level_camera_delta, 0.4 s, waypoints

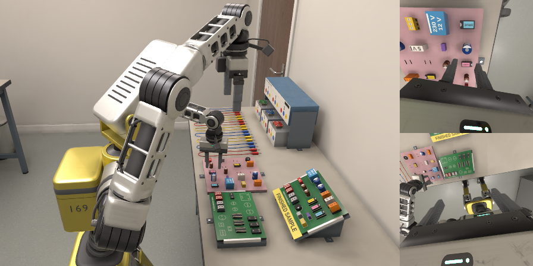R 89 317 822, 0 100 0, 12 0 -99, 110. L 63 737 1142, 0 100 0, -99 0 14, 41. Base. Camera 793, 0 46 89, 100 -1 0

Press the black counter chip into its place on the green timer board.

R500500500 L499519517500476500500
